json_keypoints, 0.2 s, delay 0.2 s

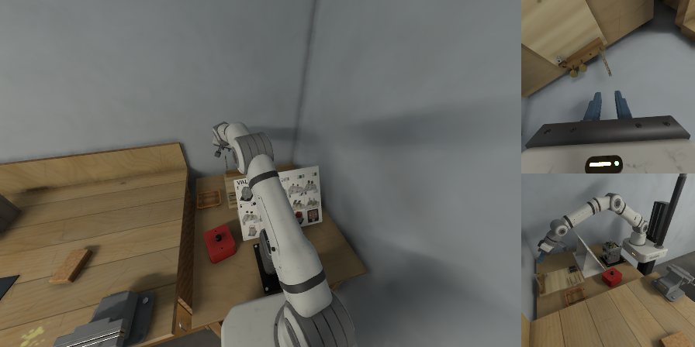R 881 143 259, 63 -1 -78, 30 92 23, 24. Base. Camera 7 132 785, 75 -16 -64, -21 -98 0
{"arm": {"points": [805.5, 144.5, 352.7, 873.9, 122.4, 254.1, 887.4, 163.3, 264.2]}, "base": [0.0, 0.0, 0.000]}

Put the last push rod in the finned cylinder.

{"arm": {"points": [844.3, 161.6, 299.5, 926.2, 134.8, 213.2, 928.8, 178.9, 213.3]}, "base": [0.1, 0.0, 0.000]}
